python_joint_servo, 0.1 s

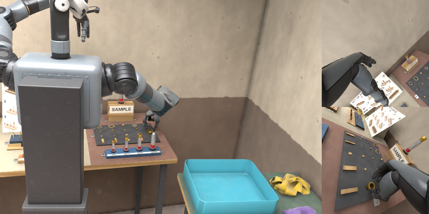R joints 32 42 -16 52 83 -72 -76, 601 -404 46, -1 0 -100, 47 88 0, 31, tips 17 23 123, 26 71 125, 6 71 125, -13 40 66. L joints 108 43 -68 72 -101 87 -128, 610 -21 546, 0 0 -100, -100 0 0, 96, tips 17 13 122, 29 -106 123, 6 -107 125, -18 -107 121. Torso joints 816. Camera -1084 -204 875, 92 -13 -38, -11 -99 9
right.servo_j([0.558, 0.740, -0.272, 0.906, 1.448, -1.253, -1.332])
right.gripper.move(0.031)
right.move_thumb(0.017, 0.023, 0.123)
right.move_index(0.026, 0.071, 0.125)
right.move_middle(0.006, 0.071, 0.125)
right.move_ring(-0.013, 0.040, 0.066)
left.servo_j([1.887, 0.752, -1.182, 1.252, -1.765, 1.523, -2.234])
left.gripper.move(0.096)
left.move_thumb(0.017, 0.013, 0.122)
left.move_index(0.029, -0.106, 0.123)
left.move_middle(0.006, -0.107, 0.125)
left.move_ring(-0.018, -0.107, 0.121)
torso.move(0.816)

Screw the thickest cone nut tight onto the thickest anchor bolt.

right.servo_j([0.595, 0.706, -0.282, 0.804, 1.446, -1.234, -1.393])
right.move_index(0.025, 0.071, 0.125)
right.move_middle(0.006, 0.071, 0.124)
left.servo_j([1.887, 0.751, -1.183, 1.250, -1.765, 1.522, -2.235])
